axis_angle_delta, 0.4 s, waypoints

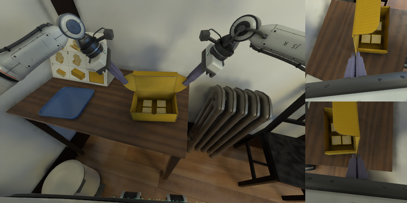R 569 -131 935, 17 42 -89, 97 -21 8, 2. L 566 157 934, 18 -41 -90, -97 -24 -8, 2. Base. Head 3 49. Camera 148 4 1269, 66 3 -75, 5 -100 0

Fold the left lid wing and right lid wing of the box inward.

right position: -2.0 1.9 0.1; rotation: 0.02 0.15 -0.99 41.5; gripper: 0.0
left position: -1.9 -2.0 0.2; rotation: -0.03 0.13 0.99 41.5; gripper: 0.0
base: 0.0 0.0 0.0
head: 0.1 0.0
